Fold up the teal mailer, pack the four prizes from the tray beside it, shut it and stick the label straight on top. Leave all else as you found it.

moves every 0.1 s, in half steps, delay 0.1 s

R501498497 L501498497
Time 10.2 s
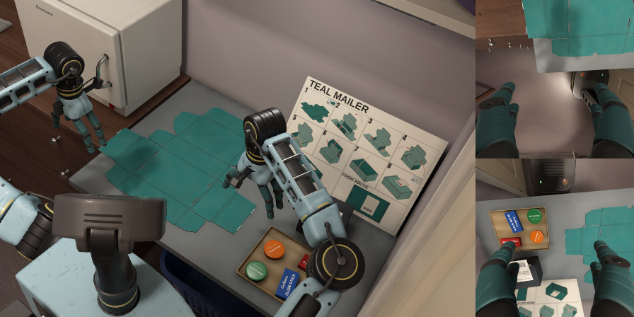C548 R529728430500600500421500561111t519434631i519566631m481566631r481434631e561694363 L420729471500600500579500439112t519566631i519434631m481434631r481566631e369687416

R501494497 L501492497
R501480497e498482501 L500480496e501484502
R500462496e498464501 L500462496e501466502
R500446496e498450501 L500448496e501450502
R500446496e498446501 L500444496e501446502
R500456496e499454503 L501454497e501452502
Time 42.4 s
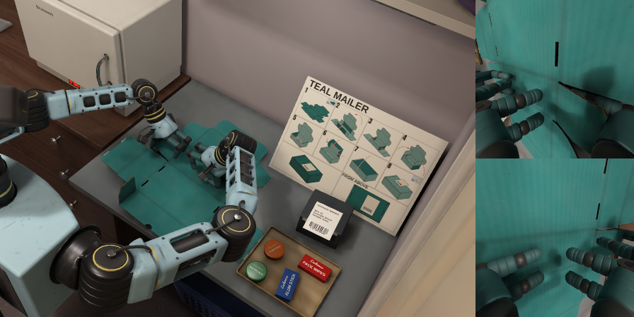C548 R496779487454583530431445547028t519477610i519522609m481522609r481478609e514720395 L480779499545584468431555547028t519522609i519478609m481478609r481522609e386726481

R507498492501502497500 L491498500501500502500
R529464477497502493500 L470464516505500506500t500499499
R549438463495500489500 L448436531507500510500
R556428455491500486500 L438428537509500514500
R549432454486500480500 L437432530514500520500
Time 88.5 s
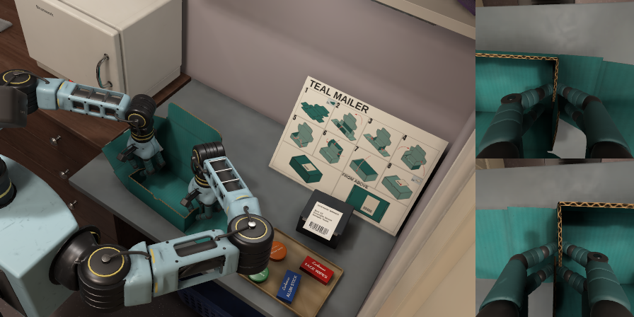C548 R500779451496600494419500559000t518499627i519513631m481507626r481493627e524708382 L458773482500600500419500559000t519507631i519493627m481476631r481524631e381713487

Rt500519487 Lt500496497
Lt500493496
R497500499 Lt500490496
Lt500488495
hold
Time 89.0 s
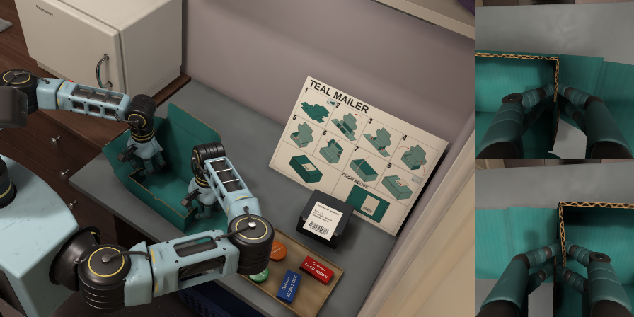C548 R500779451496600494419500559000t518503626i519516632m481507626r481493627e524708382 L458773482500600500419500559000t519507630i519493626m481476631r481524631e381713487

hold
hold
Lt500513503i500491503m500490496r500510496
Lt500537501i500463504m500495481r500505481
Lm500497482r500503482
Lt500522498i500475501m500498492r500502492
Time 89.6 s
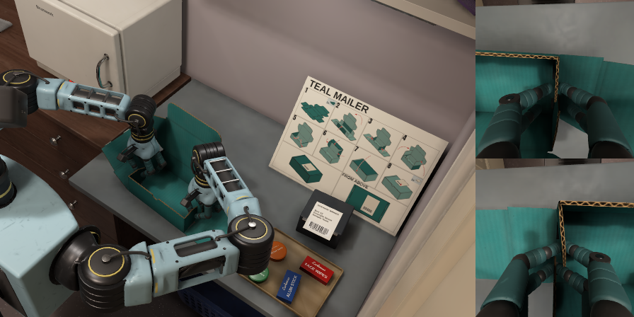C548 R500779451496600494419500558000t518503625i519516632m481507626r481493627e524708382 L458773482500600500419500559039t519530633i519474631m481471622r481529622e381713487

Lt500495494i500507494m500502504r500498504
Lt500499494i500499493m500497501r500503501
Lt500490483i500509482m500501494r500499494
Lt500492485i500505485m500500494r500500494
Lt500497493i500501493m500502495r500498495
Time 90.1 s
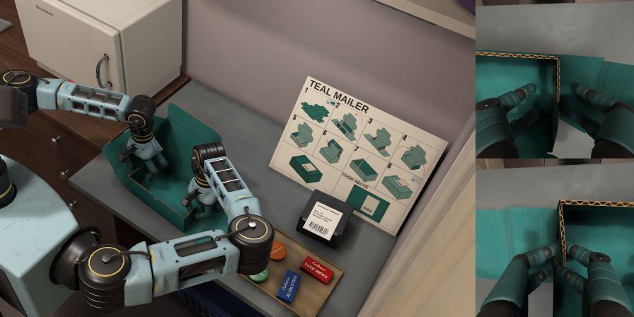C548 R500779451496600494419500558000t518503625i519516632m481507626r481493627e524708382 L458773482500600500419500559048t519532619i519468620m481471615r481529615e381713487

Lt500498496i500502495
Lt500495498i500508497m500509496r500491496
Lt500498498i500502498m500500499r500500499
L497492499t500496498i500506497m500505498r500495498
R499504498 L497458499t500501499i500498499m500496501r500504501
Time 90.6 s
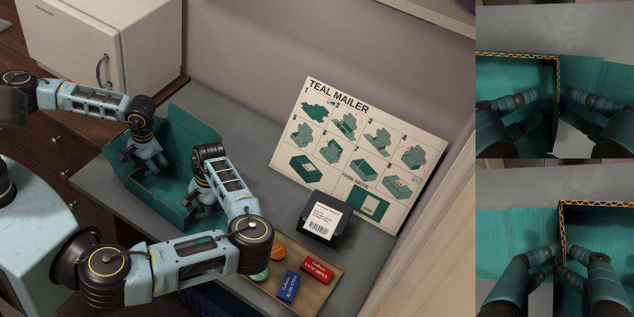C548 R500779451496600494419500558000t518503625i519516632m481507626r481493627e524708382 L458773482500600500419500559037t519527612i519474613m481475611r481525611e381713487

R499506498 L493420503499500498500t500501500i500498500
L473400522498502496500
L449404542494504492500
R498506501 L425424560490506489500
L408446573488506484500e389482513
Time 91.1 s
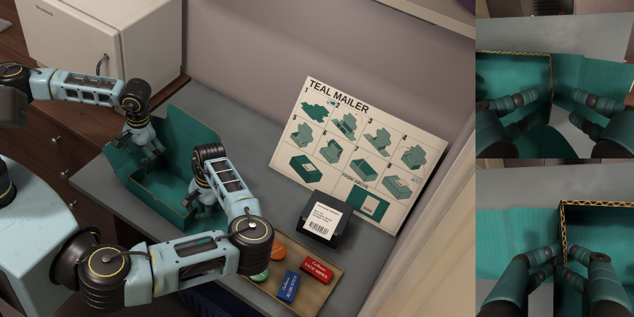C548 R500780451496600495419500558000t518504625i519517632m481507626r481493627e524708382 L453758486503600499420503559038t519527612i519473612m481472612r481528612e373707490

L400470579483504479500
L396494579478502473500
L405522570476500469500
L418544561475500466500
L433558550474500464500
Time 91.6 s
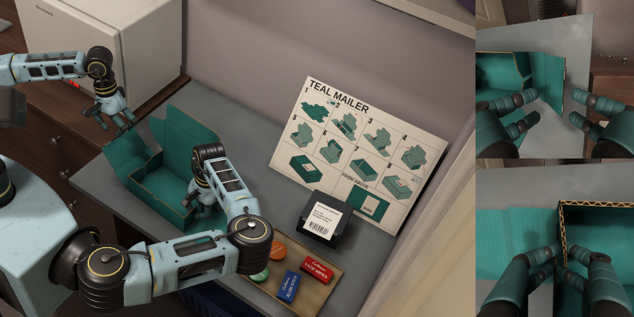C548 R500780451496600494419500558000t518504625i519517632m481507626r481493627e524708382 L434755501520597485424525559038t519527612i519473612m481472612r481528612e348709489

L445570542472500465500
L464590526472500465500
L484602512476498467500
L496582502484498476500
L501546497491498486500
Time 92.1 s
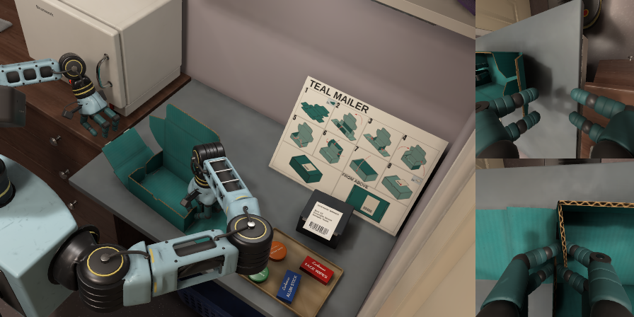C548 R500780451496600494419500558000t518504625i519517632m481507626r481493627e524708382 L426771507542584467433554552038t519527612i519473612m481472612r481528612e339718485

hold
L501504497
hold
hold
hold
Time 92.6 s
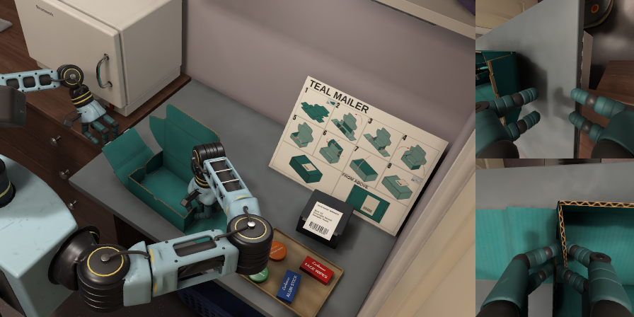C548 R500780451496600494419500558000t518504625i519517632m481507626r481493627e524708382 L427775507546582465435557550038t519527612i519473612m481472612r481528612e338719484

hold
L500498496
hold
hold
L499498498
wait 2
L521502483496500495500
L541502469493500490500
L550494461489500487500
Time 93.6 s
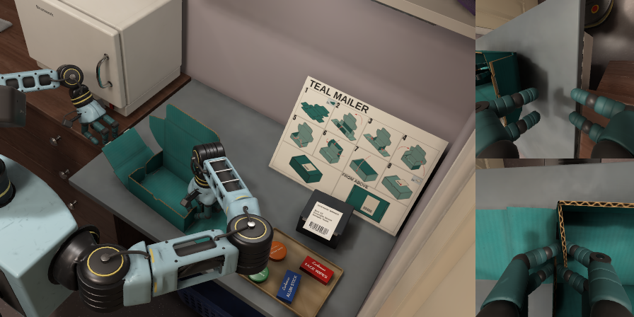C548 R500780451496600494419500558000t518504625i519517632m481507626r481493627e524708382 L428775506546581464436559549038t519527612i519473612m481472612r481528612e339719484

L549478463490500485500
L553460457488500484500
L564448449487500482500
L576448441486500480500
L582456436486500480500
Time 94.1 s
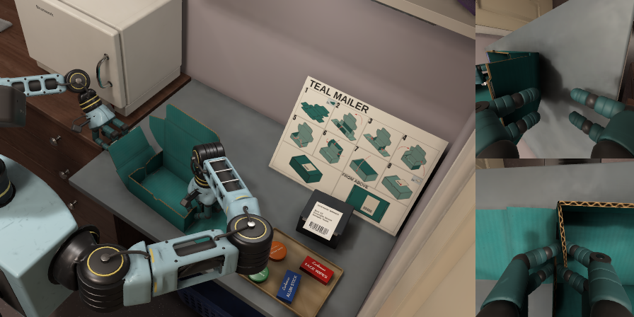C548 R500780451496600494419500558000t518504625i519517632m481507626r481493627e524708382 L440769497555572458443569544039t519527612i519473612m481472612r481528612e342721485

L584472435489500485500i500499500
L583488433490500489500
L577510439
L565528447499500498500
L546530462509500509500
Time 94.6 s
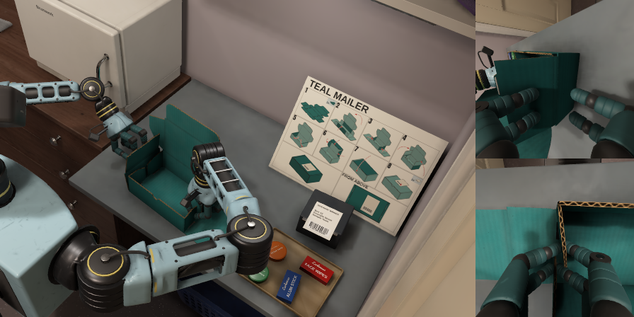C548 R500780451496600494419500558000t518504625i519517632m481507626r481493627e524708382 L456765484560564453449576539039t519527612i519472612m481472612r481528612e351725486

L527522478517500521500
L515514489523500529500
L507510492527500534500
L505510496528500535500m500499501e547460515
L503510496528500535500i500498501
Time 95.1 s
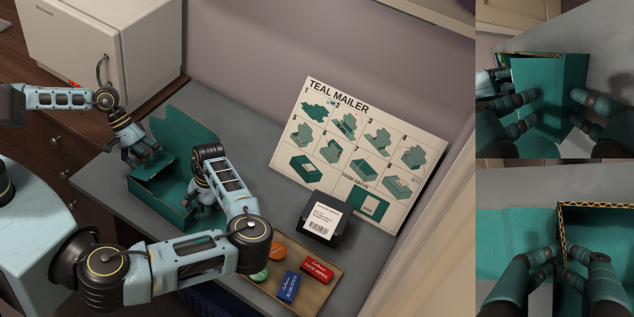C548 R500780451496600494419500558000t518504625i519517632m481507626r481493627e524708382 L461770480549578461439563548038t519527612i519473612m481473611r481528612e359721488

L502510499528500535500
L502510499528500535500m500499501
L502512499529500537500
L502512499530498539500
L502514499531498541500
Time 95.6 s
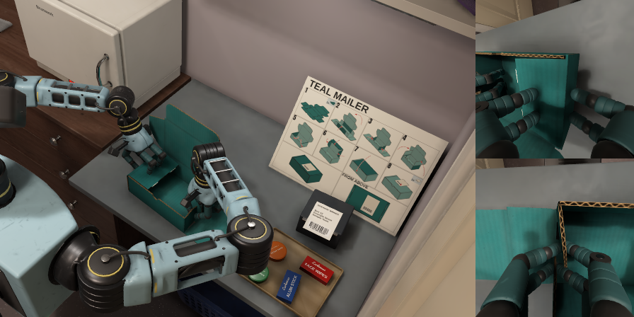C548 R500780451496600494419500558000t518504625i519517632m481507626r481493627e524708382 L461772480528593478427536558039t519527612i519472612m481472612r481528612e371714489

L500516500531500541500i500499500
L498520501529500537500i500500499
L498526501527500534500
L497530499
L498530501511500513500
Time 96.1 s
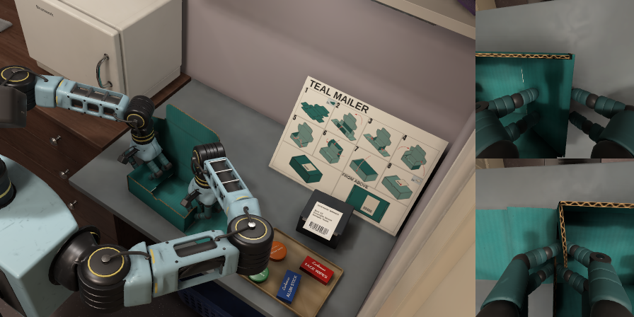C548 R500780451496600494419500558000t518504625i519517632m481507626r481493627e524708382 L461776480504600497421505561038t519527612i519473612m481472612r481528612e384711486

L496530502
L498528501i500499501
L497522499
hold
Li500499501
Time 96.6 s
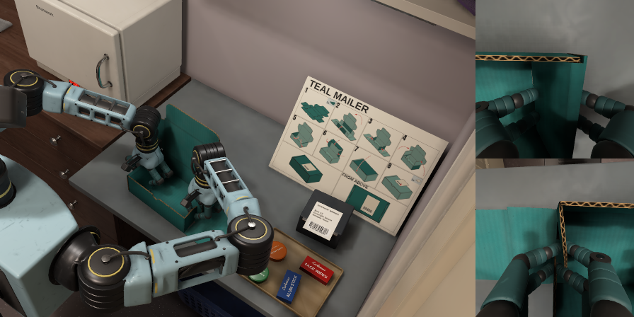C548 R500780451496600494419500558000t518504625i519517632m481507626r481493627e524708382 L461781480500600500421500561039t519527612i519472612m481472612r481528612e385713486

hold
L498500501
hold
L496500502t500491497r500491497
L492502506
L488504508t500495499r500491498
L488506508t500502499i500506498m500506498r500500499
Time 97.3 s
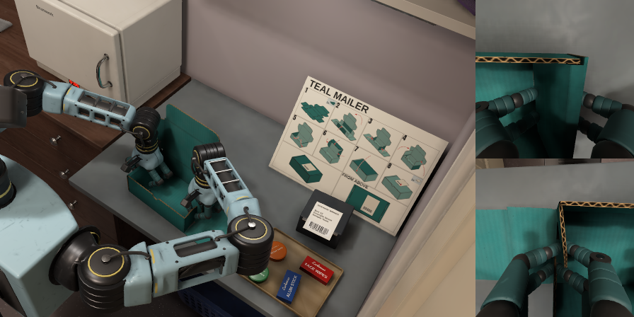C548 R500780451496600494419500558000t518504625i519517632m481507626r481493627e524708382 L460782481500600500421500561034t519521610i519471613m481471613r481521610e384713486

L490506507t500498497i500516492m500516492r500494496
R499504498 L491508504t500492493i500522487m500523487r500487490
L493508503t500490493i500519487m500520487r500485489
L495508503t500489494i500516488m500517487r500483488
L496508500t500488493i500512492m500513491r500483489
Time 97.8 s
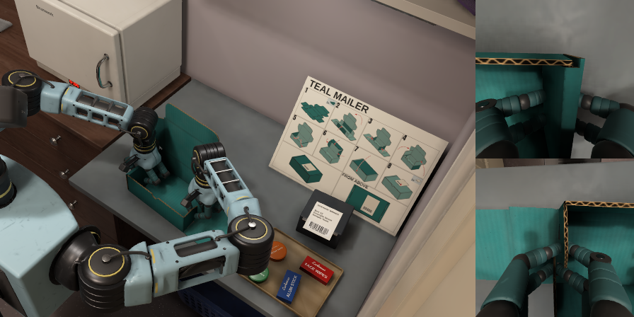C548 R500780451496600495419500559000t518504624i519518632m481507626r481493627e524708382 L458784482500600500421500561011t519516607i519488604m481488605r481514605e383713486

L499508498t500491495i500506498m500507497r500488495
L499510498t500495498i500502501m500503500r500492498
L499514498t500498500i500500502m500500501r500496500
L501520497t500500501i500498503m500499502r500498501
L500526496t500501501i500497503m500498502r500500502
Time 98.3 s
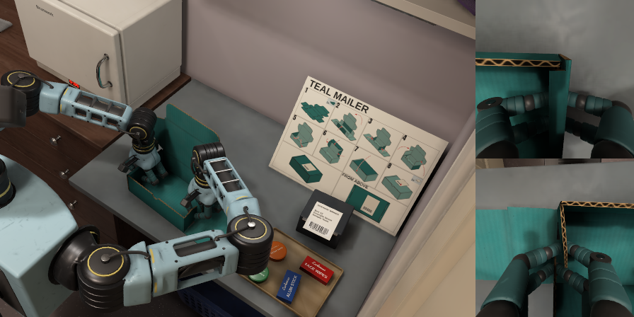C548 R500780451496600495419500558000t518504625i519518632m481507626r481493627e524708382 L458784483500600501421500561005t519511606i519490604m481490604r481510604e383714486

L500528496t500502502i500497502m500497502r500501502
L500522496t500502502i500497502m500497502r500501502
L501518497i500496502r500501501
Lt500501501i500495503m500497502r500501501
Lt500501500i500496503m500496503r500501501
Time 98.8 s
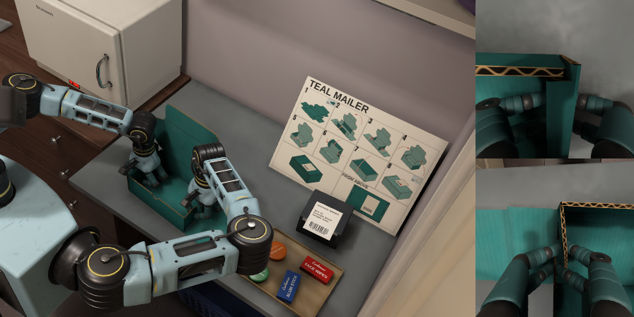C548 R500780451496600495419500559000t518504624i519518632m481507626r481493627e524708382 L458787483500600500421500561010t519514608i519488605m481488606r481512607e384715486

Li500496503r500501501
Lt500500501i500497503m500497503r500500501
Lt500499500i500498503m500498503r500499500
Lt500498500i500500502m500500502r500497499
Lt500495497i500504499m500504499r500492495
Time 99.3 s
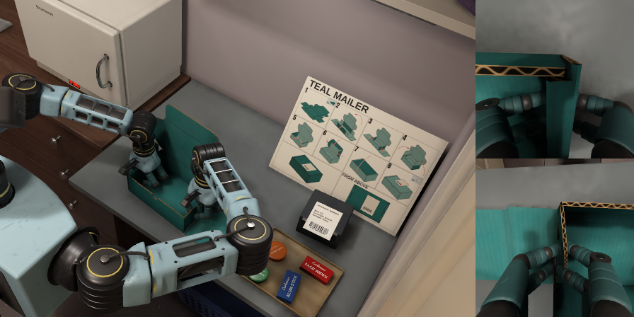C548 R500780451496600495419500559000t518504624i519518632m481507626r481493627e524708382 L458787483501600500421500561010t519513608i519488605m481488606r481513608e384715486

Lt500492494i500509495m500509495r500487491
Lt500492494i500509494m500509494r500487490
Lt500494496i500506496m500507496r500490492
Lt500495497i500505498m500505497r500491494
Li500504498r500492494
Lt500496497i500503498m500504498r500493495
Lt500496498i500502499m500503499
Lt500497498r500494496
Lm500502499
Rt500476506i500506498m500518503r500482503 Li500502499
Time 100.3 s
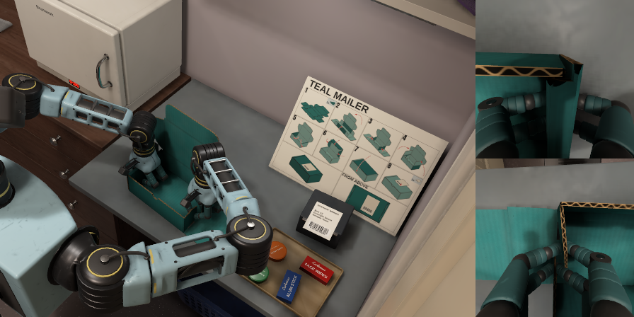C548 R500780451496600494419500559000t518504624i519518632m481507626r481493627e524708382 L458787483500600500421500561005t519511607i519490605m481490605r481511608e384715486

Rt500470506i500495495m500508501r500492501
Rt500482502i500484490m500494495r500506495
Rt500498497i500483491m500487493r500514493
Rt500478498i500528498m500528498r500473498
Rt500486489i500522489m500528498r500472498
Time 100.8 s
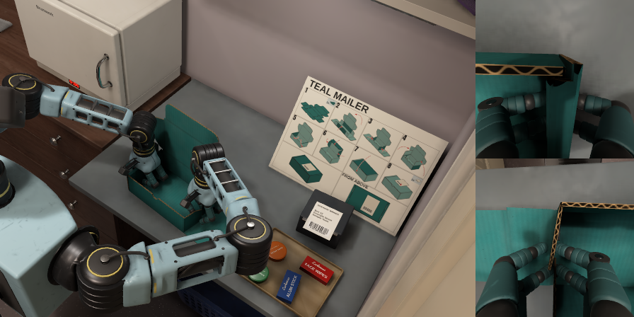C548 R500780451496600494419500559016t518478628i519510624m481513625r481488625e524708382 L458787483501600500421500561005t519511607i519490605m481490605r481511608e384715486

Rt500494485i500518489m500528503r500471503
Rt501503498i500501500m500497498r500502498
Rt500495500i500505498m500501493r500499493
Rt499499498i500501498m500494493r500507493
Rt499509492i500489491m500490499r500510499
